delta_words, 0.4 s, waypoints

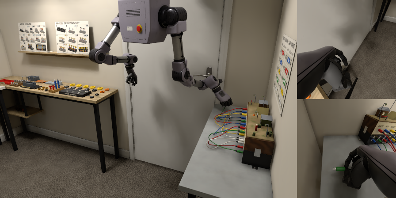R 565 615 1453, 30 91 28, 52 10 -85, 0, tips 15 36 107, 21 51 109, 5 44 68, -11 40 61, -27 38 55. L -166 509 1681, -36 88 -32, -63 -48 -61, 11, tips 15 -28 108, 22 -64 110, 5 -44 74, -11 -40 66, -27 -38 59. Base. Camera 646, -1 35 94, 100 3 0

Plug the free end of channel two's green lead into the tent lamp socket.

R left 14 up 52 near 19 tipaway 0t502508497i500492495m500500495r500501496l500501497 L right 0 open 1t499500500i500500500m500500499r500499499l500500500 B500500500
